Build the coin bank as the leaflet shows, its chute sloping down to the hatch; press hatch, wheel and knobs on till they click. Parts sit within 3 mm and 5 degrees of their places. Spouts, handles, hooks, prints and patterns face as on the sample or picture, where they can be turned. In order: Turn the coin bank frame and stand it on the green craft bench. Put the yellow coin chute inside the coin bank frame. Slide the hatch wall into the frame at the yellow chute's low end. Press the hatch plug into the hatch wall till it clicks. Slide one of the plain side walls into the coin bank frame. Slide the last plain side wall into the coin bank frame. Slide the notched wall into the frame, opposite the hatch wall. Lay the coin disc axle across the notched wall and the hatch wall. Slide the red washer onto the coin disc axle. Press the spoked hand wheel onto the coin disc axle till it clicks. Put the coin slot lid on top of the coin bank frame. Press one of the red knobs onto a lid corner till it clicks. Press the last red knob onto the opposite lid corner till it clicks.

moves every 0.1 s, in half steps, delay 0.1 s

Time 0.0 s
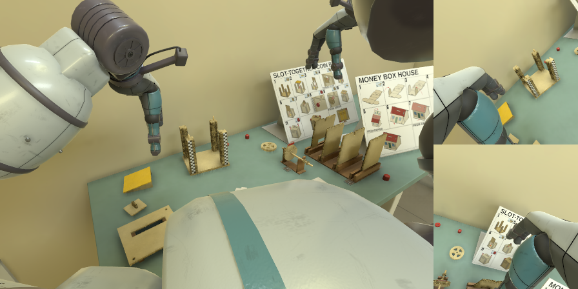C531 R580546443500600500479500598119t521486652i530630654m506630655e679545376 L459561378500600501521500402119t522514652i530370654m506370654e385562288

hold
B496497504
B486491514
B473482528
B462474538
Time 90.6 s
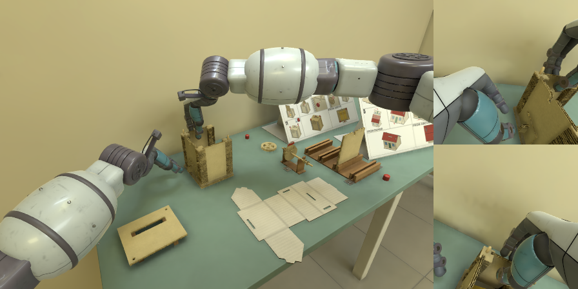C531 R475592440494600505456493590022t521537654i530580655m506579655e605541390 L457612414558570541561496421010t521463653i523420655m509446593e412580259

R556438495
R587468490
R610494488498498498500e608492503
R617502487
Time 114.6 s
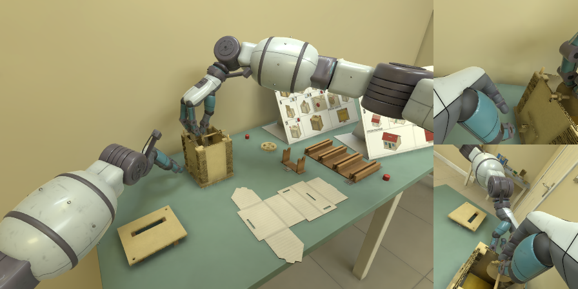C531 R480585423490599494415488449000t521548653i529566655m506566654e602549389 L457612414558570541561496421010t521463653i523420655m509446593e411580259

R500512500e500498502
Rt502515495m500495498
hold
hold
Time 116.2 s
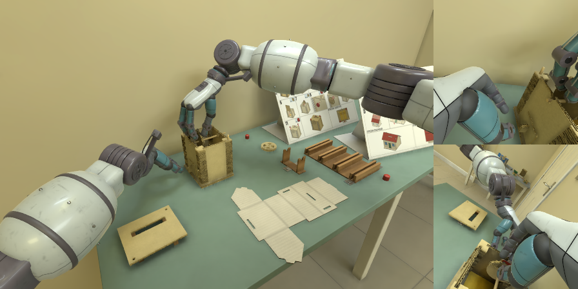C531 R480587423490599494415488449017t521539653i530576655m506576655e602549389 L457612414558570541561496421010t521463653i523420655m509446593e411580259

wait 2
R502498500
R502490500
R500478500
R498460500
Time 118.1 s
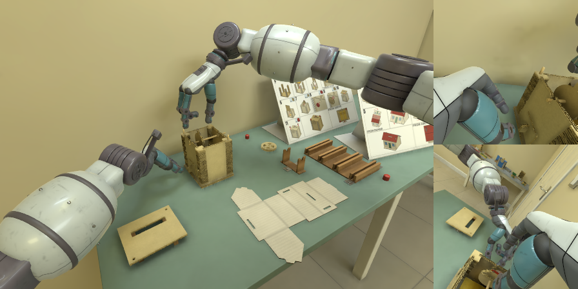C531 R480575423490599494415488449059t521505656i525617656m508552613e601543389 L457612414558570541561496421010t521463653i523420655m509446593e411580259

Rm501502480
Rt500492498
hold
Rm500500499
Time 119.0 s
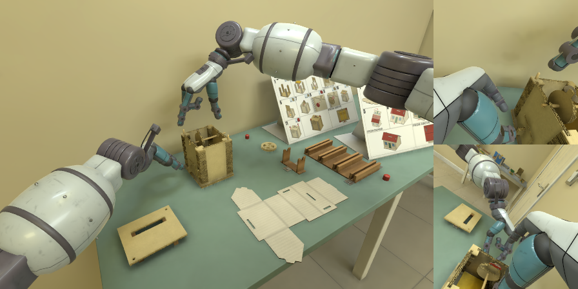C531 R483575430489599499412490453072t521494653i522619655m509554593e603542389 L458604414559570540559497419022t521472653i522413655m509446593e411578260

R544512594516520501500t500508500i500490500e529490503 L528410508503512504500e497466521
R542520594518522501500i500490500 L536432508505514503500e500472522
R539540589520524501500t500501499i500490496 L530476507505512503500
R533562580520524501500t500505500i501489490 L517516503502508502500
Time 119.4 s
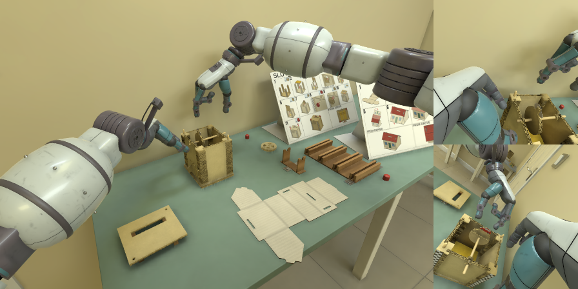C531 R492580450490599513406494466057t522502653i522605654m509554593e609542390 L465590416560571537552501414029t521476653i522408655m509446593e411573264

R530580572520522501500t500509500i502490485 L505524503
R526588563520522501500t500509498i502491485e533532505 L500512502
R525594555520522501500t500509493i502491490e535532502
R522596549520522501500t501510486i501495496e531534501
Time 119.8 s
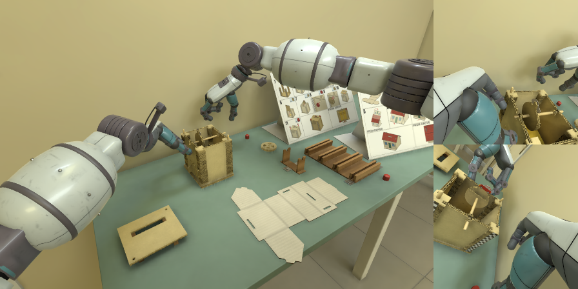C531 R498597465493596528402498482039t522513651i524591636m509554593e616548391 L465594416561571536550501414029t521476653i522408655m509446593e411574264

R516602538520520501500t502511482e526536500
R510600527518520501500t502510486i501497500e524534498
R504580513514516502500t501509493i500497500e516526499
R501556504510510500500t500499502i500497499e512518498
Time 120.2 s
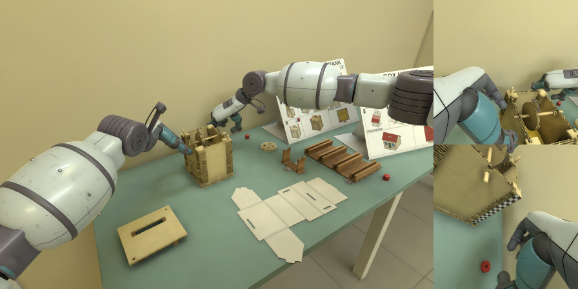C531 R501617472498592539400499495023t524527634i525587635m509554593e620555391 L465594416561571536550501414029t521476653i522408655m509446593e411574264

R500526500506504501500t500502501i501494498m500500497e508506499
R500508498t500498499i500499500m500501500
Rt500501498i500501501m500500501
Rt500503498
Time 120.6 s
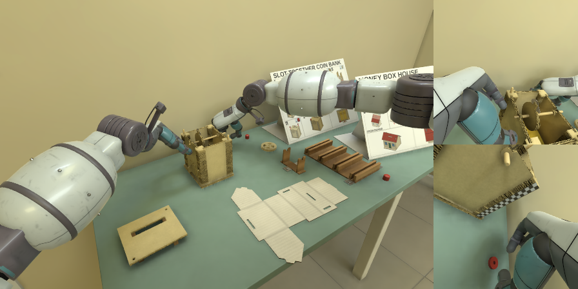C531 R501620472498591542400499497022t524527634i525584635m509555592e621556390 L465594416561571536550501414029t521476653i522408655m509446593e411574264

Rt500505498i500497499m500500499
Rt500501500i500501500m499500500
R500508500t500501500i500500499m499500500
R502524500502500500500i500502501m500500501
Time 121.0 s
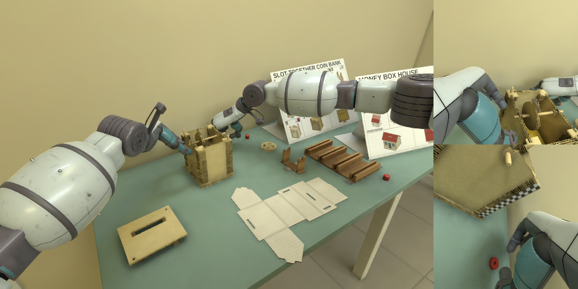C531 R501620472498591542400499497019t524530633i526585635m508554593e621556390 L465594416561571536550501414029t521476653i522408655m509446593e411574264

R502536500t500501500
R502538500
R500526500
hold
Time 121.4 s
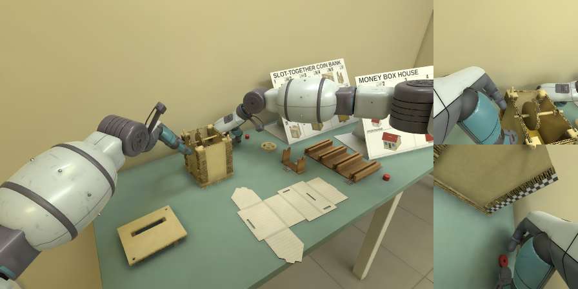C531 R501627472498590543400499497018t524531633i526585635m508554593e621560390 L465594416561571536550501414029t521476653i522408655m509446593e411574264

hold
R502502500500500498500
hold
Ri499501500
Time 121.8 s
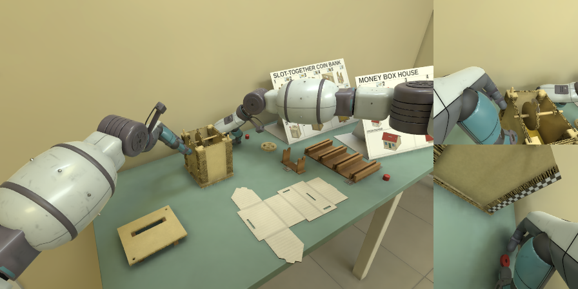C531 R502627472499590543400500497019t524531633i525585635m508554593e621560390 L465594416561571536550501414029t521476653i522408655m509446593e411574264

Rt500503500i500496500
R500502500t500505500i500495500
Ri501495500
Ri501495500
Ri501495500
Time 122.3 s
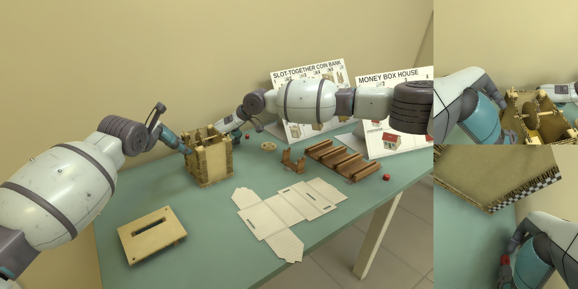C531 R501627472499590543400500497011t524535633i526580635m508554593e621560390 L465594416561571536550501414029t521476653i522408655m509446593e411574264

Rt500501500i500495500
Rt500502500i500495500
Rt500503500i500496500
Rt500503500i500496500
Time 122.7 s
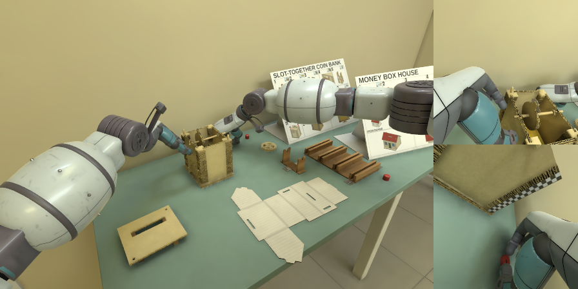C531 R501627472499590543400500497007t524537633i527575635m508554593e621560390 L465594416561571536550501414029t521476653i522408655m509446593e411574264

Rt500500499i500499500m500500499
Rt501502498i501498498m500500496
hold
Rt501504499i501496499m500500496
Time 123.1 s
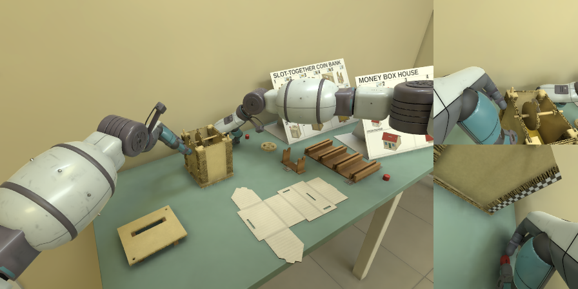C531 R502627472499590543400500497007t524537633i527575634m508554590e621560390 L465594416561571536550501414029t521476653i522408655m509446593e411574264

R500502500t500504499m500500496
Rm500500496
Rm500500496
hold
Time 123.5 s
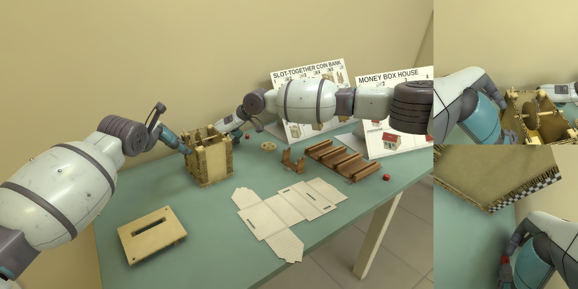C531 R501627472499590543400500497007t524537633i527574635m509555585e621560390 L465594416561571536550501414029t521476653i522408655m509446593e411574264

R500498500i500497499m500500496
R500492500
R500482498496502503500m500501498
R501472494489508508500t500503499i500498499m500500501
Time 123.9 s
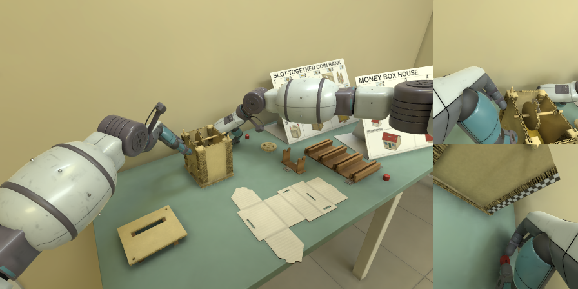C531 R502625471498591542400499498007t524537633i527575635m509555581e621559390 L465594416561571536550501414029t521476653i522408655m509446593e411574264

R502468489480512511500m500500502
R502470486474514514500m500500503e512494500
R503472483470516517500m500500502
R503472483470518517500
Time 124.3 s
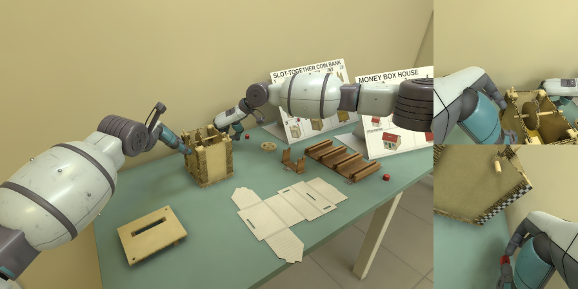C531 R502619468492596526401490509007t524537633i527575635m508555584e624558390 L465594416561571536550501414029t521476653i522408655m509446593e411574264

R505472483470518517500
R503472483470518517500
R503472483468516517500
R503474481468516517500
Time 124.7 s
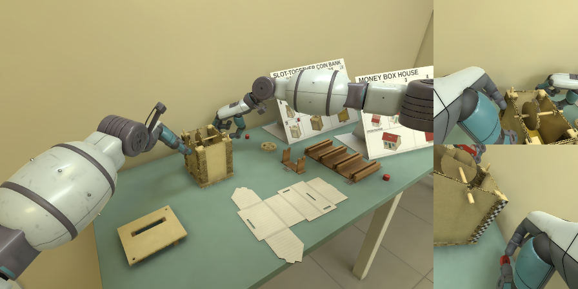C531 R502613463482598506405481525007t524537633i527575635m508555584e628560390 L465594416561571536550501414029t521476653i522408655m509446593e411574264

R505476483470518517500e522502500
R505474481470518517500
R505472481470516517500
R505476483468516517500
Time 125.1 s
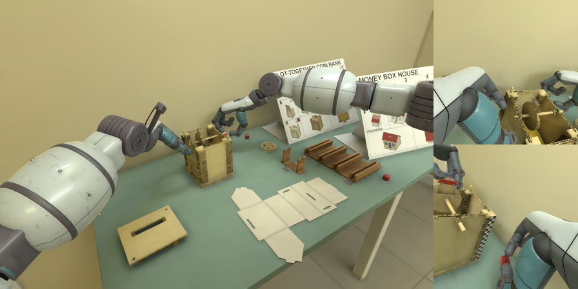C531 R503608459470595488412477541007t524537633i527575635m508555584e634561389 L465594416561571536550501414029t521476653i522408655m509446593e411574264

R505476481470516517500
R505478481470518517500
R505476481470518517500
R505476481468518517500e530506495
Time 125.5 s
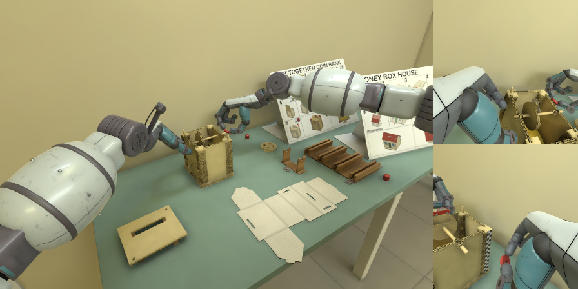C531 R503602454456586473421477557007t524537633i527575635m508555584e640563388 L465594416561571536550501414029t521476653i522408655m509446593e411574264

R505476481468516517500e531506493
R505478481470516517500e531508493
R505480479470516517500e531508493
R505480479470518517500e535510490
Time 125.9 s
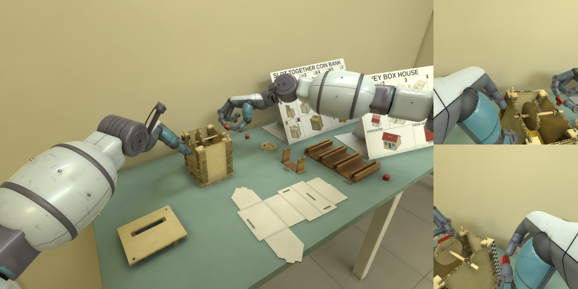C531 R503597449442572462432482571007t524537633i527575635m508555584e646564387 L465594416561571536550501414029t521476653i522408655m509446593e411574264

R504486475468518517500e537514488
R505500471468518517500e539516488
R505510467470516517500
R505516469472516517500
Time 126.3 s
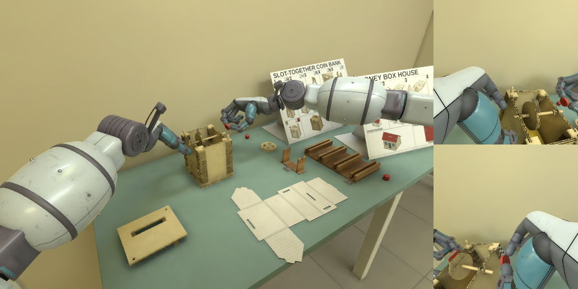C531 R504595443429555456443491582007t524537633i527575635m508555584e654567384 L465594416561571536550501414029t521476653i522408655m509446593e411574264

R504514473476514514500
R503510481482510511500
R502506488489504506500
R501504496
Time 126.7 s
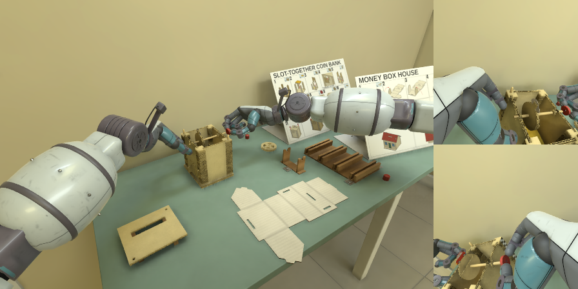C531 R504597439421543455450499587007t524537633i527575635m508555584e659570382 L465594416561571536550501414029t521476653i522408655m509446593e411574264

hold
R500500500500500500500
hold
R500500500
R498500500498500502500
R496500499497502505500
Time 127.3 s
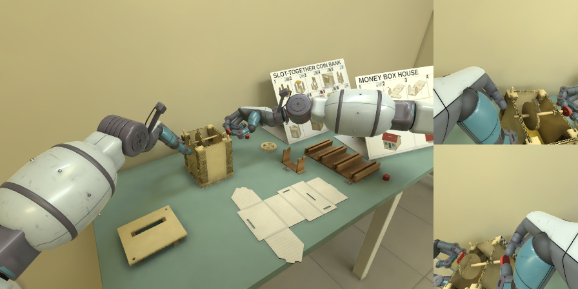C531 R504597439421542455450499587007t524537633i527575635m508555584e659570382 L465594416561571536550501414029t521476653i522408655m509446593e411574264

R494502499497504505500
R494502499497504505500
R493500497497502505500t501502500m500500501
R495500497
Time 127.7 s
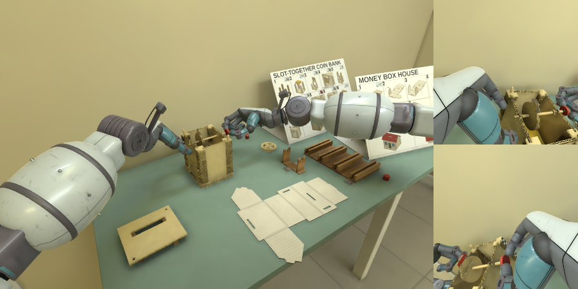C531 R503597438419538456452500588007t524537633i527575635m508555585e658572382 L465594416561571536550501414029t521476653i522408655m509446593e411574264

R493500497
R493500495
R491500493
R487498492
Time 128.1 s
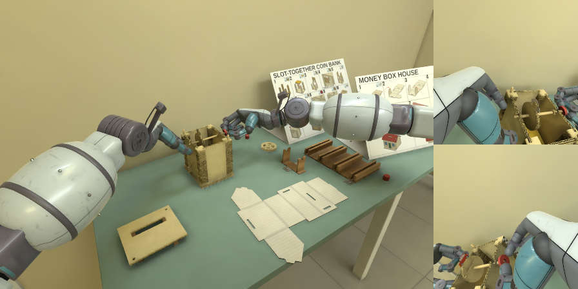C531 R501597438418537456452499588007t525537634i527574635m508555585e658572382 L465594416561571536550501414029t521476653i522408655m509446593e411574264

R485500492
R487500492
R491502493
R495500497
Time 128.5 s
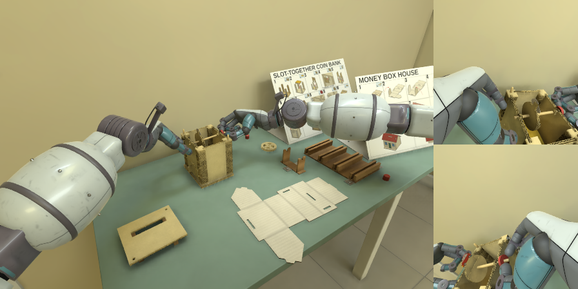C531 R498597436418537456452499588007t525537634i527574635m508555585e656571383 L465594416561571536550501414029t521476653i522408655m509446593e411574264

hold
hold
Rt500503499i500497499
Rt500501500i500499500
Rt501500500i500501500
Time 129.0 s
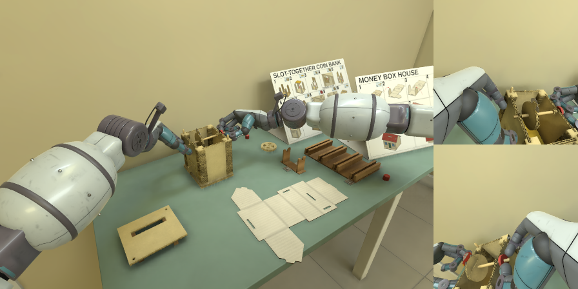C531 R498597436418537456452499588007t524537634i527574635m508555585e656571383 L465594416561571536550501414029t521476653i522408655m509446593e411574264

Rt500499500
hold
Rt499496500i499505500m500500503
Rt500495500i499508500m500500505
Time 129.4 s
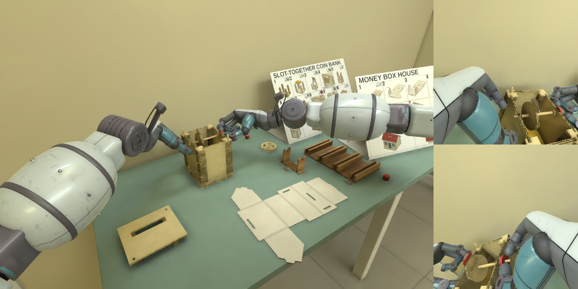C531 R498597436418537456452499588008t525537634i527575635m508555585e656571383 L465594416561571536550501414029t521476653i522408655m509446593e411574264

Rt500497500m500500506
hold
Rt500501499m500500503
hold
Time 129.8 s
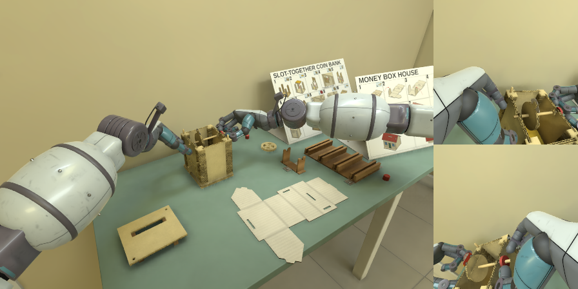C531 R498597436418537456452499588015t524534633i526583635m508555592e656571383 L465594416561571536550501414029t521476653i522408655m509446593e411574264

R502498502
R509494507e506492499
R520486511
R531478517
R533480519
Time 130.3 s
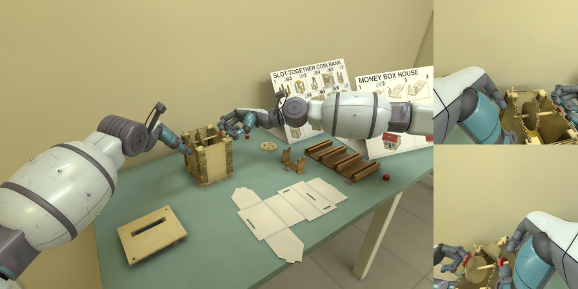C531 R501595437418537456452499588014t524534633i526583635m508555593e658570382 L465594416561571536550501414029t521476653i522408655m509446593e411574264

R527484516
R513492508
hold
R500500500
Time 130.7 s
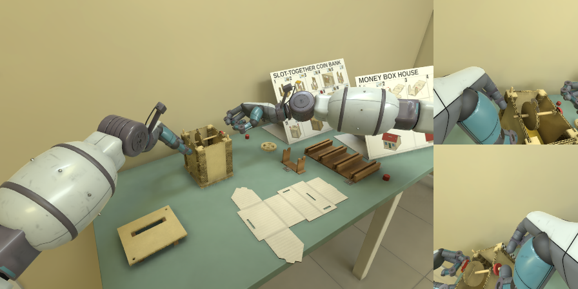C531 R506592440418537456452499588014t524534633i526583635m508555593e661570382 L465594416561571536550501414029t521476653i522408655m509446593e411574264

R500500500
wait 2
Re497522496
Re497540492
Re494546491
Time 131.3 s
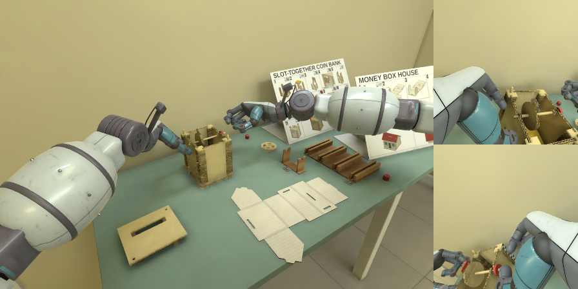C531 R506592440419538456452500588014t524534633i526583635m508555593e660574381 L465594416561571536550501414029t521476653i522408655m509446593e411574264

Re494544489
Re492544489
hold
Re497516496
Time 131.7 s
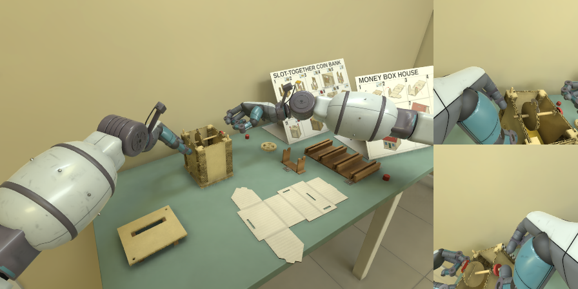C531 R506592440418537456452500588014t524534633i526583635m508555593e659582379 L465594416561571536550501414029t521476653i522408655m509446593e411574264

hold
hold
hold
R500500500502500500500t500499500
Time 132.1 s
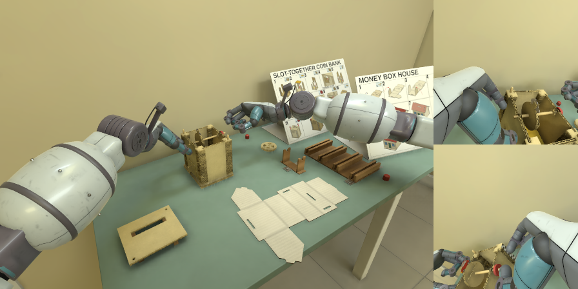C531 R506592440418537456452500588014t524534633i526583635m508555593e659583379 L465594416561571536550501414029t521476653i522408655m509446593e411574264

R504502501503500495500t500496500i500504500
R509504505506500489500t500492501i499507500
R518508511509500480500t499490503i498510502
R527512514514502471500t499491505i498509504
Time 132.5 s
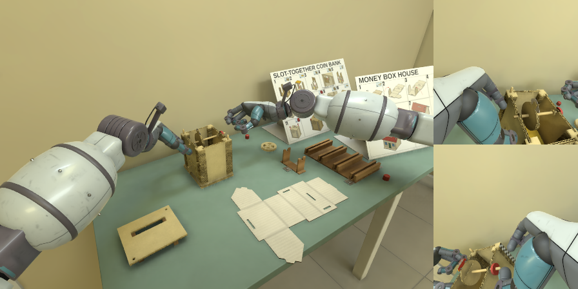C531 R508593441422545457452499588025t524527634i525590636m508555593e660579380 L465594416561571536550501414029t521476653i522408655m509446593e411574264

R531514517517502467500i499506504
R531514517519502467500
R529516518519502465500t499499501e504444510
R529516518519502465500e500444510
